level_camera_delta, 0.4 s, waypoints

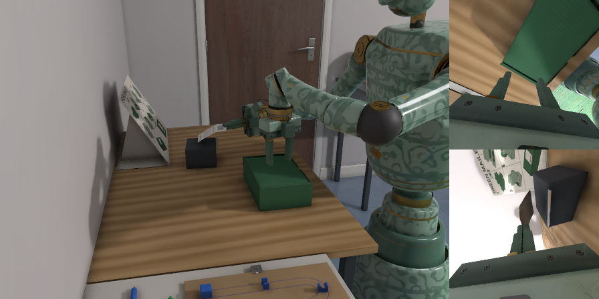R -5 457 1342, -93 10 -36, 10 99 1, 0. L 142 443 1009, 0 100 1, 87 0 49, 53. Base. Camera 595, -1 38 93, 100 3 0

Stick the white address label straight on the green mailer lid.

R556467439500496500499 L500501500500500500458 B500500500
